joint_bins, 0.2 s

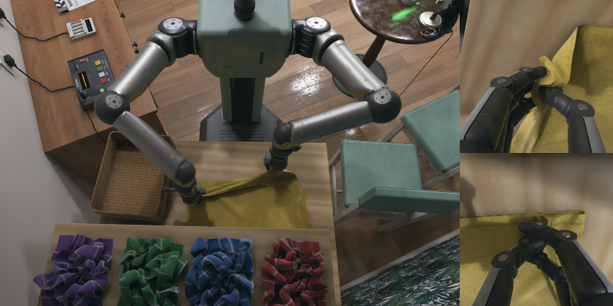R joints 103 30 -121 94 -66 11 -27, 548 -190 777, -3 0 -100, -100 0 3, 0, tips 0 6 140, 23 -13 140, 0 17 152, -23 -14 140. L joints 104 31 -113 120 -71 5 21, 425 127 809, -4 -1 -100, 91 40 -4, 1, tips 0 11 145, 23 4 145, 0 -7 149, -23 3 145. Torso joints 631. Base. Camera 852 -10 2008, -38 -3 -93, -2 100 -3

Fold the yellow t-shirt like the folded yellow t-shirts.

129 128 129 128 127 130 128 0 128 128 128 128 128 128 128 128 128 128 128 128 139 127 121 122 133 138 104 0 128 128 128 128 128 128 128 128 128 128 128 128 128 128 128 128
